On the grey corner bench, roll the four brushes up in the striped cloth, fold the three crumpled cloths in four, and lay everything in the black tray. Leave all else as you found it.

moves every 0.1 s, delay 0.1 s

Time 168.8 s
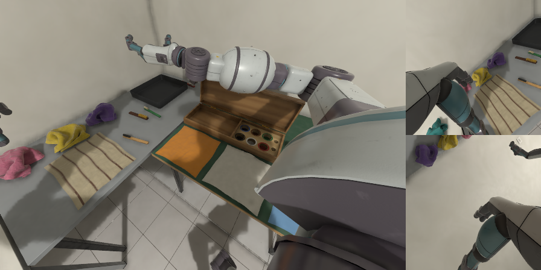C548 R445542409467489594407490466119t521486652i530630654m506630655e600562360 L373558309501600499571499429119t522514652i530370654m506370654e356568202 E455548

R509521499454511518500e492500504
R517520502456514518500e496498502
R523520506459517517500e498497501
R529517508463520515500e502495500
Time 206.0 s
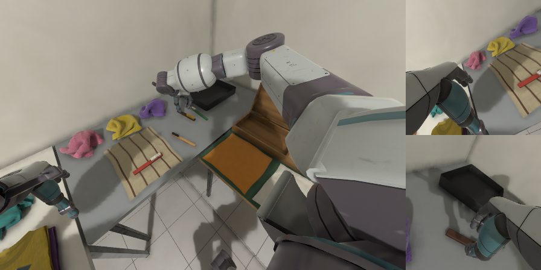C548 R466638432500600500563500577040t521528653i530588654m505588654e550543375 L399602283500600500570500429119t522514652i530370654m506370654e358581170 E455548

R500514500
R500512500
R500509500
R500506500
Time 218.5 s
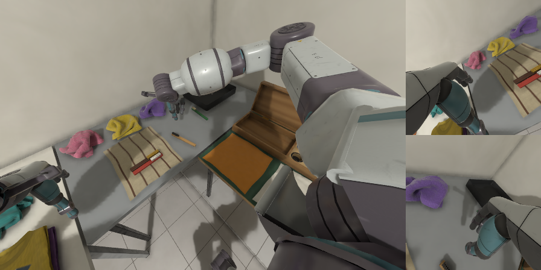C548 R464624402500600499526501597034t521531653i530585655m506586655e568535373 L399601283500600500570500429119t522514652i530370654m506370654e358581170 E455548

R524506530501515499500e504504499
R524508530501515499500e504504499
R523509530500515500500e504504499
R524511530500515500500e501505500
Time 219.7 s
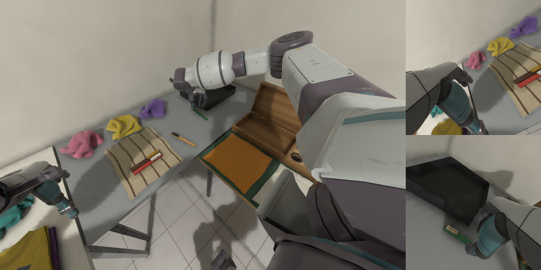C548 R490635433500600499573501568034t521531653i530585655m506586655e569541373 L399602283500600500570500429119t522514652i530370654m506370654e358581170 E455548

hold
hold
R504500496
R508501491500501500500
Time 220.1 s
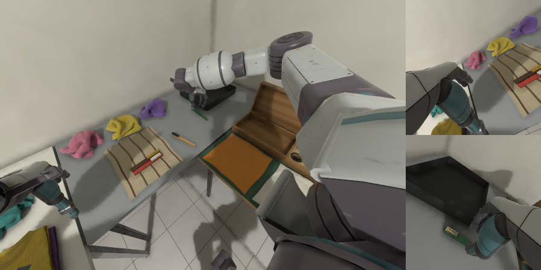C548 R490636434500600500573500568034t521531653i530585655m506586655e569541373 L399602283500600500570500429119t522514652i530370654m506370654e359581170 E455548

R513502486
R514502484500501499500
R513503486500501499500
R510505489e508499498
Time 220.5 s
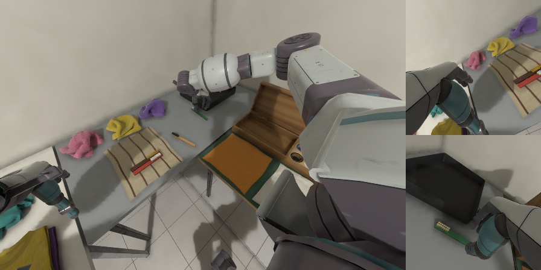C548 R495636428501600500574499567034t521531653i530585655m506586655e574542372 L399602283500600500570500429119t522514652i530370654m506370654e358581170 E455548

R507509493
R504511496
R503514498500501500500
R501515499
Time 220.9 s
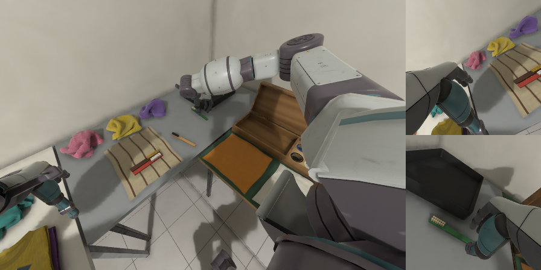C548 R498640425501600500574499567034t521531653i530585655m506586655e577542371 L399602283500600500570500429119t522514652i530370654m506370654e359581170 E455548

R501513499
R501510500
R500505500
hold
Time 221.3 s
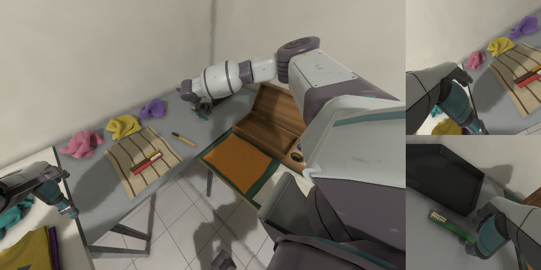C548 R499645425501600500575499566034t521531653i530585655m506586655e576545371 L399602283500600500570500429119t522514652i530370654m506370654e359581170 E455548

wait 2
R500501500
R500502500
R500504500
R500504500
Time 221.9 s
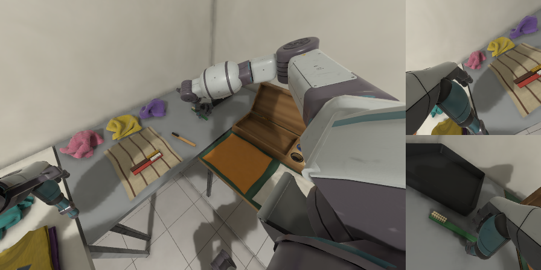C548 R498646425501600500575499566034t521531653i530585655m506586655e576545371 L399602283500600500570500429119t522514652i530370654m506370654e359581170 E455548

R500504500
R500504500
R500504500
R500504500500499501500
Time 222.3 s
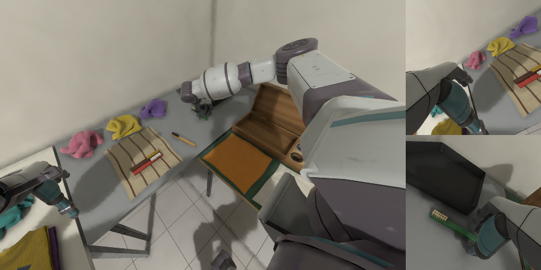C548 R498648425500600500575499566034t521531653i530585655m506586655e576546371 L399602283500600500570500429119t522514652i530370654m506370654e359581170 E455548

R500504500
R501500500500500500500
hold
hold
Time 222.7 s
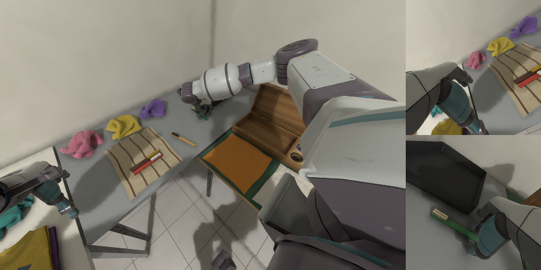C548 R498648425500600500575500567034t521531653i530585655m506586655e576546371 L399602283500600500570500429119t522514652i530370654m506370654e358581170 E455548

hold
R500500500
hold
Rt500503500i500497500m500496500
Rt500505500i500495500m500495500
Rt500505500m500495500
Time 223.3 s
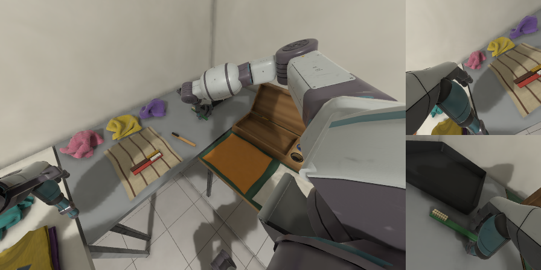C548 R498648425500600500575500567033t521531653i530584655m506585655e576546371 L399602283500600500570500429119t522514652i530370654m506370654e358581170 E455548

Rt500505500i500495500m500495500
Rt500505500i500495500m500495500
Rt500505500i500495500m500494500
Rt500505500i500495500m500494500
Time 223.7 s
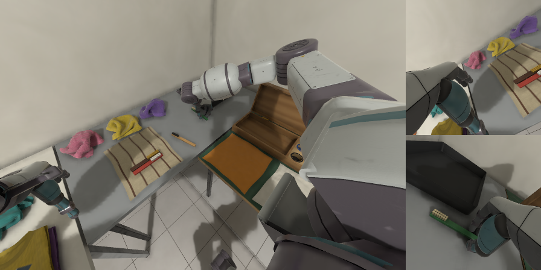C548 R498648425500600500575500567019t521538653i530578655m506578655e576546371 L399602283500600500570500429119t522514652i530370654m506370654e359581170 E455548

Rt500505500i500495500m500494500
Rt500501500i500495500m500499500
Rt500504498i500498499m500499499
Rt501508497i500497498m500498498
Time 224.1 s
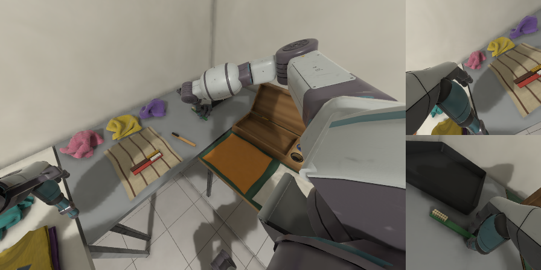C548 R498648425500600500575500567013t521540654i530573655m505573655e576546371 L399602283500600500570500429119t522514652i530370654m506370654e359581170 E455548

Rt501512497i500496498m500497498
Ri499495498
Rt500510498
hold
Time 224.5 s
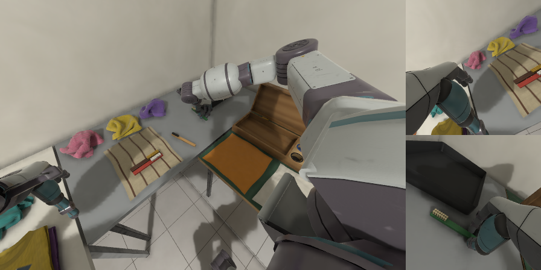C548 R498648425500600500575500567011t522542653i530574654m505573654e576546371 L399602283500600500570500429119t522514652i530370654m506370654e359581170 E455548

Ri500494498
hold
R500496500
R500487500
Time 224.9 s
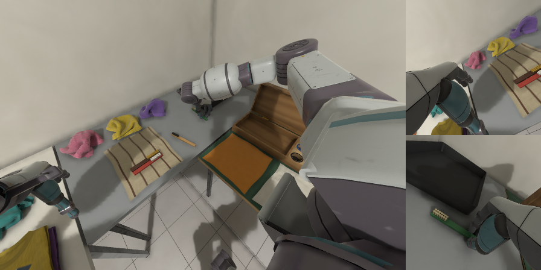C548 R498648425500600500575500567011t521542654i530574654m505573654e576546371 L399602283500600500570500429119t522514652i530370654m506370654e359581170 E455548

R499476500500499500500
R499468499
R498468497499496500500
R495476495499492500500e508489498
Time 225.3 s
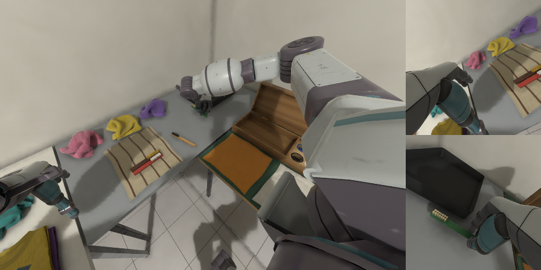C548 R498639425500600500574500567011t521542654i530574654m505573654e579543371 L399602283500600500570500429119t522514652i530370654m506370654e359581170 E455548

R493485492500488499500
R488488487500485500500
R483490482500484500500
R480491477500484500500
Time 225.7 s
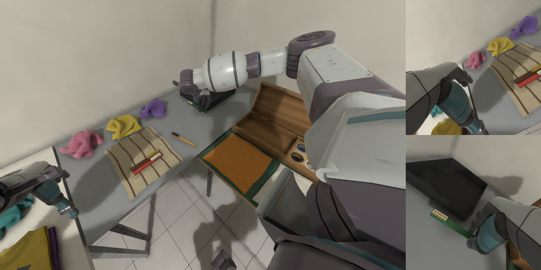C548 R494630420500600500560500580011t521542654i530574654m505573654e583540369 L399602283500600500570500429119t522514652i530370654m506370654e359581170 E455548

R477492473500484500500e500496500
R475493470500484500500e497495501
R472494468500484500500e494496502
R471495466499484500500e494499502
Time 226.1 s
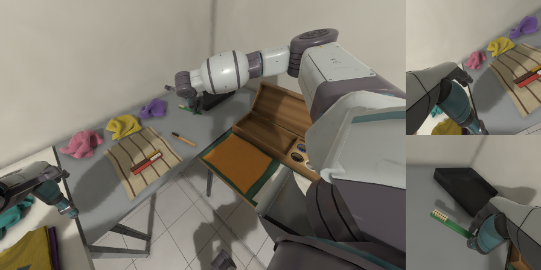C548 R485627410501600500542500591011t521542654i530574654m505573654e583538370 L399602283500600500570500429119t522514652i530370654m506370654e358581170 E455548

R471496466499483501500e492498502
R472498467499484501500e490497503
R474499468500484500500e489497504
R474498469500484500500
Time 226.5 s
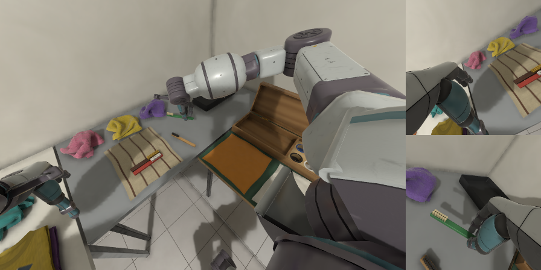C548 R473627396500600500519500598011t521542654i530574654m505573654e578538371 L399603283500600500570500429119t522514652i530370654m506370654e358581170 E455548

R475499470499484500500
R475499470499484501500
R475502468499484501500e487498503
R474502467500484501500e482499503
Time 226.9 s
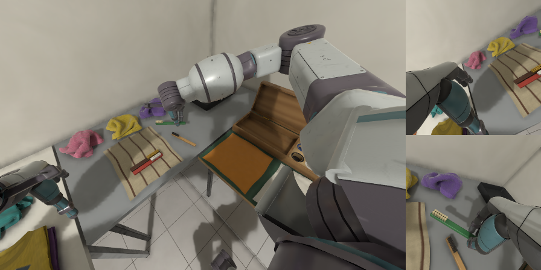C548 R463625383501600500495500600011t521542654i530574654m505573654e573537372 L399601283500600500570500429119t522514652i530370654m506370654e359581170 E455548

R472502467500483500500e482499504
R473504466499483500500e479501503
R473503467499484501500e480500503
R475503468500484501500e481500503
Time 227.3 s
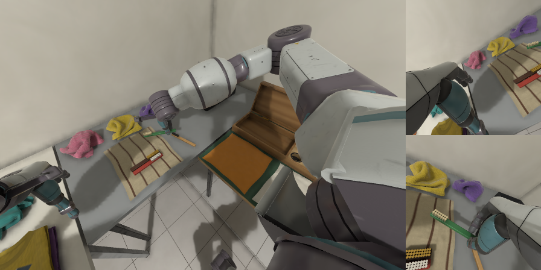C548 R451627369501600500471500596011t521542654i530573654m505573654e565537374 L399602283500600500570500429119t522514652i530370654m506370654e359581170 E455548

R476504469500484500500e481502503
R477504472500484501500e483502502
R480505475499484501500e486501501
R483507479499484500500
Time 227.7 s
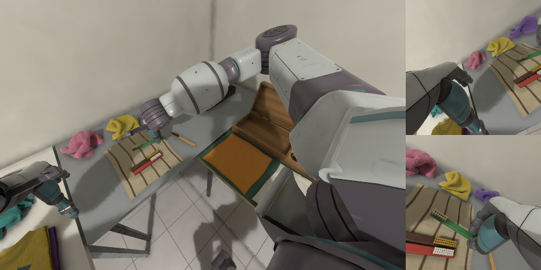C548 R440628356500600500449500586011t521542654i530573654m505573654e556538375 L399602283500600500570500429119t522514652i530370654m506370654e358581170 E455548

R486508484500486500500
R491515488500490501500
R494518492499493501500
R497518496499496500500
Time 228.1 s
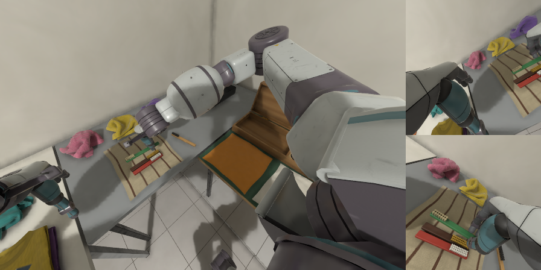C548 R434632348501600501433500574011t521542654i530573654m505573654e551539375 L399602283500600500570500429119t522514652i530370654m506370654e359581170 E455548

R498512498500498500500e496504500
R499507498500499501500e499501500
hold
R501500500
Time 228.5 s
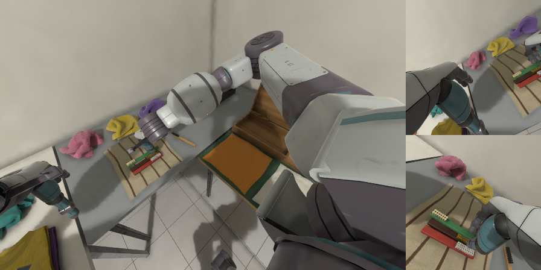C548 R433638347500600500430500571011t521542654i530573654m505573654e549542375 L399602283500600500570500429119t522514652i530370654m506370654e359581170 E455548

hold
hold
hold
R500501500
R500503500
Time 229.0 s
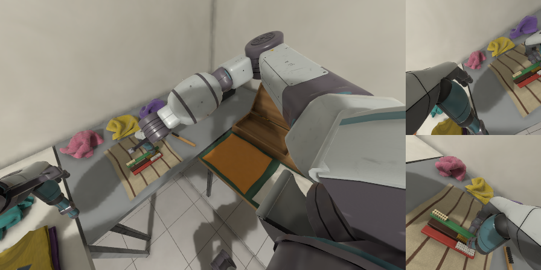C548 R433638347500600500430500571011t521542654i530573654m505573654e550542375 L399602283500600500570500429119t522514652i530370654m506370654e359581170 E455548

R500505500
R500505500
R500504500
R499504500
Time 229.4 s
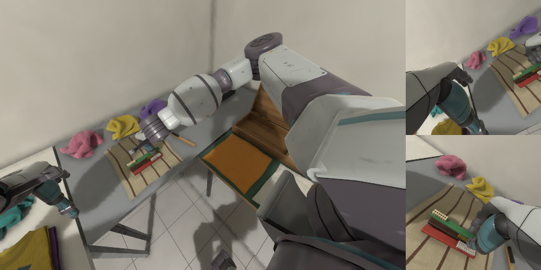C548 R433640347500600500430500571011t521542654i530573654m505573654e549543375 L399602283500600500570500429119t522514652i530370654m506370654e359581170 E455548

R499504500
R500505500
R500505500
R500504500
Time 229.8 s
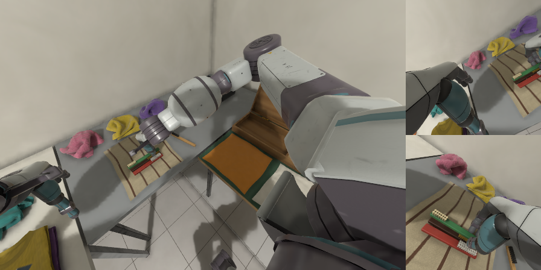C548 R433641347500600500430500571011t521542654i530573654m505573654e549544375 L399602283500600500570500429119t522514652i530370654m506370654e359581170 E455548

R500504500
R500504500
R500500500
hold
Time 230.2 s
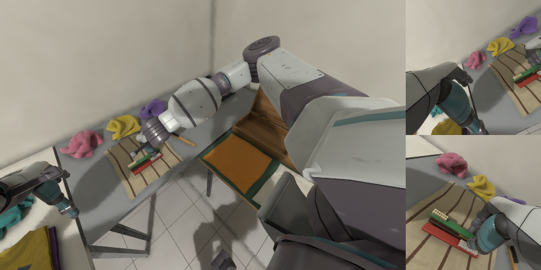C548 R433643347500600500430500571011t521542654i530573654m505573654e549545375 L399602283500600500570500429119t522514652i530370654m506370654e358581170 E455548

hold
hold
R500500500
hold
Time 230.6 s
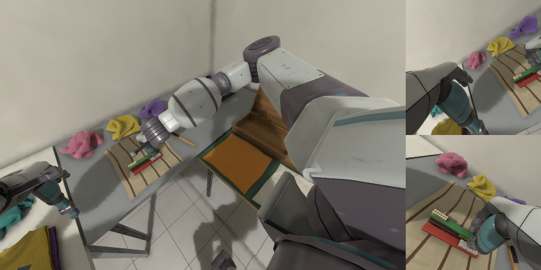C548 R433643347500600500430500571011t521542654i530573654m505573654e549545375 L399602283500600500570500429119t522514652i530370654m506370654e359581170 E455548

Rt500509497i500496499m501498499
Rt500504499i500498500m500499500
Rt500499500i500500499m499500500
Ri500500499m499500500
